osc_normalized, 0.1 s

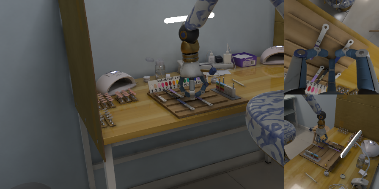R 427 225 44, 0 -4 -100, -9 99 -4, 20, tips 0 -18 132, 15 9 133, -15 10 132. Base. Camera -647 690 477, 92 -22 -33, -26 -96 -8

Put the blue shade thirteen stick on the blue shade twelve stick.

[-0.018, 0.056, -0.023, 0.008, 0.002, 0.000, 0.71, 0.000, 0.000, 0.000, 0.000, 0.000, 0.000, 0.000, 0.000, 0.000, 0.000, 0.000, 0.000]
